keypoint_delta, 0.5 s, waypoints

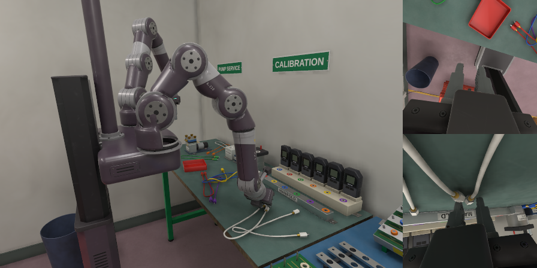R 232 507 828, 41 70 58, -82 0 58, 23. L -168 227 1277, 1 100 0, 51 0 -86, 23. Base. Camera 533, -1 25 97, 100 5 0

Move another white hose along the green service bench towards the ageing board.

R514470513495502503493501501 L501499499 B500500500
